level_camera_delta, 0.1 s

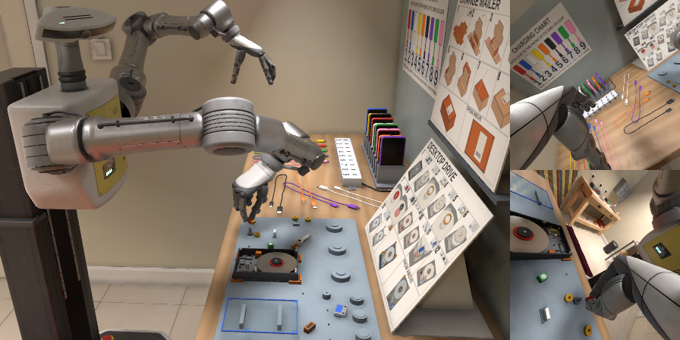R -32 600 1137, -13 98 15, -86 -4 -50, 0, tips 17 39 134, 17 59 136, 7 47 72, -10 45 64. L -18 327 1560, 0 100 0, -100 0 9, 104, tips 9 10 133, 25 -112 135, 6 -113 135, -11 -113 131. Base. Camera 662, -1 38 92, 100 2 0

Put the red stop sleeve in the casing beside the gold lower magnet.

R498482469497544499501t501508498i501494498m500501499r500500500 L500500499500500500500 B500500500
